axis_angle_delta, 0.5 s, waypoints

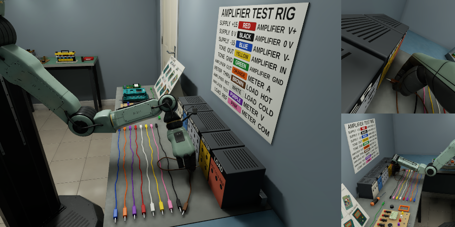R 700 272 29, 16 16 -97, 64 -77 -3, 0, tips 19 42 148, 22 68 150, 8 52 79, -14 49 71. Base. Camera 944 -334 576, -44 78 -44, 87 49 1

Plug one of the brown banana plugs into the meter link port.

position: -1.4 0.5 2.2; rotation: 0.29 -0.52 -0.80 8.7; gripper: 0.0; thumb: 0.2 1.2 -0.4; index: 0.2 -1.2 -0.4; middle: 0.0 0.2 -0.3; ring: 0.0 0.2 -0.4
base: 0.0 0.0 0.0
